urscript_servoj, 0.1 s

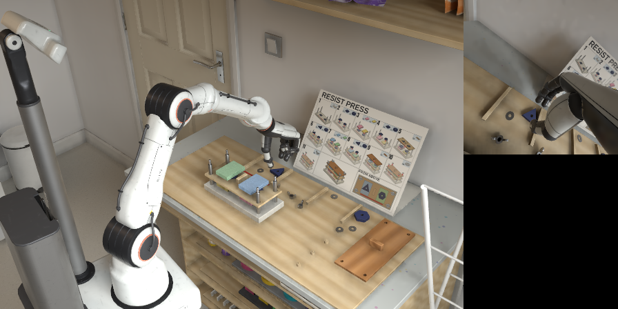R joints -19 28 96 -23 24 17, 720 221 73, -1 0 -100, 99 15 -1, 46, tips 22 33 176, 34 101 178, 9 101 178, -14 57 94, -30 56 84. Torso joints 495. Base. Camera -289 -1033 1185, 45 69 -56, 82 -58 -5
servoj([-0.3247, 0.4800, 1.6779, -0.3964, 0.4257, 0.3042])
rq_move(168)
set_thumb([0.022, 0.033, 0.176])
set_index([0.034, 0.101, 0.178])
set_middle([0.009, 0.101, 0.178])
set_ring([-0.014, 0.057, 0.094])
set_little([-0.030, 0.056, 0.084])
set_torso([0.495])
set_base([0.000, 0.000, 0.0000])

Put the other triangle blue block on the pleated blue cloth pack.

servoj([-0.3241, 0.4933, 1.6980, -0.4244, 0.3751, 0.3613])
rq_move(164)
set_thumb([0.022, 0.031, 0.176])
set_little([-0.029, 0.056, 0.084])
set_base([0.000, 0.000, 0.0001])
